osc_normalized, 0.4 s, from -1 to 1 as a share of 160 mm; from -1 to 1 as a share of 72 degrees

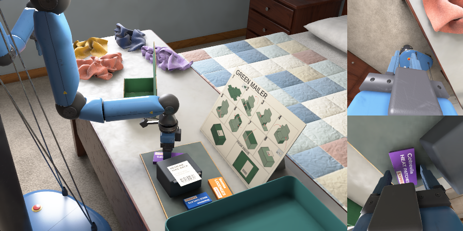R 304 -453 32, 0 0 -100, -84 -54 0, 80. L 447 379 148, 0 0 -100, 26 -97 0, 30. Base. Camera -639 -1158 1022, 67 48 -57, 59 -81 1

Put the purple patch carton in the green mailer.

[0.001, 0.000, -0.031, 0.000, 0.001, -0.007, -0.14, 0.000, 0.000, 0.000, 0.000, 0.000, 0.000, 0.36, 0.000, 0.000, 0.000]
